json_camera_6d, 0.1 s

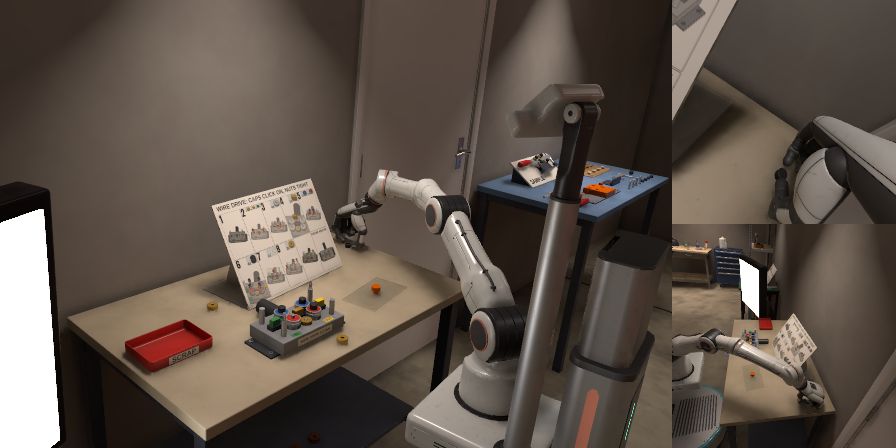R 43 75 2129, -6 94 34, -69 -29 67, 12, tips 24 43 155, 25 90 157, 9 62 105, -14 57 94, -30 55 85. Base. Camera 794, 6 -94 -34
{"arm": {"position": [0.043, 0.075, 2.129], "rotation": [-0.724, 0.190, -0.663, -0.687, -0.289, 0.667], "gripper": 0.012, "thumb": [0.024, 0.043, 0.155], "index": [0.025, 0.090, 0.157], "middle": [0.009, 0.062, 0.105], "ring": [-0.014, 0.057, 0.094], "little": [-0.030, 0.055, 0.085]}, "base": [0.000, 0.000, 0.000]}

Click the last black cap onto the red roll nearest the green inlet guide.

{"arm": {"position": [0.043, 0.075, 2.129], "rotation": [-0.724, 0.191, -0.663, -0.687, -0.289, 0.667], "gripper": 0.004, "thumb": [0.024, 0.048, 0.155], "index": [0.025, 0.085, 0.157], "middle": [0.009, 0.062, 0.106], "ring": [-0.014, 0.057, 0.094], "little": [-0.030, 0.055, 0.084]}, "base": [0.000, 0.000, 0.000]}
